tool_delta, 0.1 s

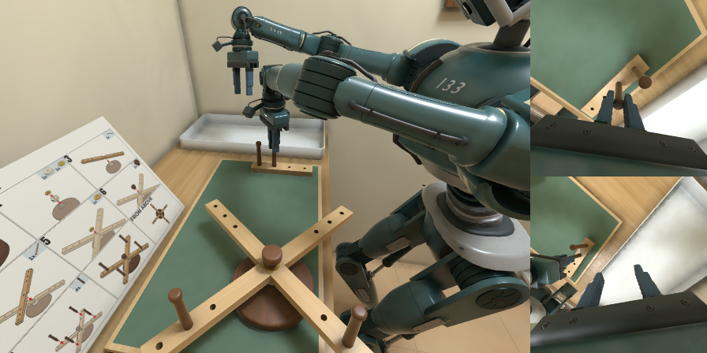R -80 244 860, -3 98 -20, -68 13 72, 54. L 20 371 695, 1 100 0, -38 0 92, 16. Base. Camera 474, -1 57 82, 100 2 0

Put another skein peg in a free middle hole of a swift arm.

R500500500 L500500488500500500484 B500500500
